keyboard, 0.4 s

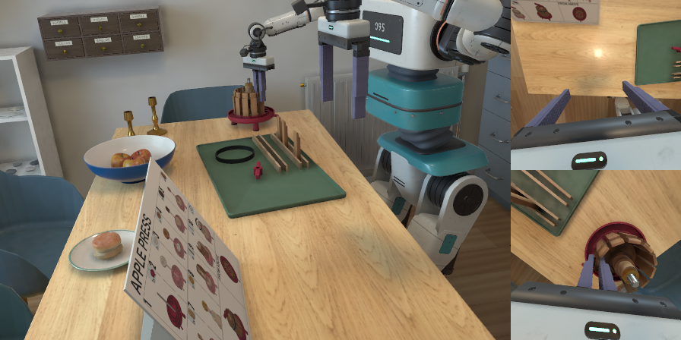R -11 516 1909, 1 100 0, -70 0 72, 12. L 158 284 971, 0 100 0, -30 0 95, 128. Base. Camera 640, -3 40 92, 100 6 0

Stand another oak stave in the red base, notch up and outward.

R> z11
